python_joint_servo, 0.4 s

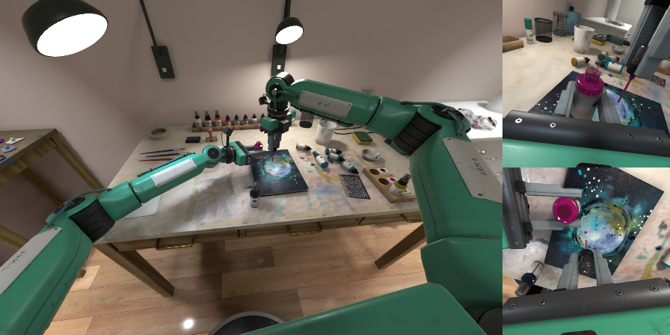R joints 99 38 -89 89 -84 96 -157, 643 -205 142, 0 0 -100, 48 -88 0, 22. L joints 70 16 -79 79 121 -17 129, 697 -166 92, 27 -95 -17, -96 -28 2, 32. Torso joints 479. Base. Camera 139 -18 498, 74 -15 -66, -20 -98 0
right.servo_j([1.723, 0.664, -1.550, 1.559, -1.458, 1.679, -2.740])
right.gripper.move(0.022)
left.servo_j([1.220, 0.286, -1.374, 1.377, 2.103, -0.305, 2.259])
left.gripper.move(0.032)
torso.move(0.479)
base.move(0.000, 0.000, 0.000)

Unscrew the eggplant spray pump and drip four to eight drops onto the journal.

right.servo_j([1.722, 0.674, -1.549, 1.571, -1.458, 1.680, -2.738])
right.gripper.move(0.000)
left.gripper.move(0.022)
